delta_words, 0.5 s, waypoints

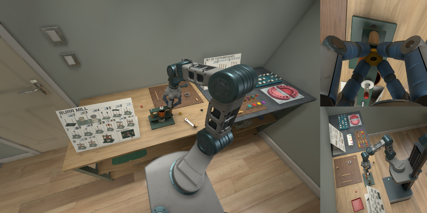R 79 561 494, 0 100 0, -32 0 -95, 22, tips 0 -20 157, 20 0 157, 0 21 157, -21 0 157. Base. Head -15 50. Camera 1562, 0 76 64, 100 0 0

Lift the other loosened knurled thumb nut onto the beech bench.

R up 3 ccw 17 close 15t500508496i488498494m499487494r513498494 B500500500
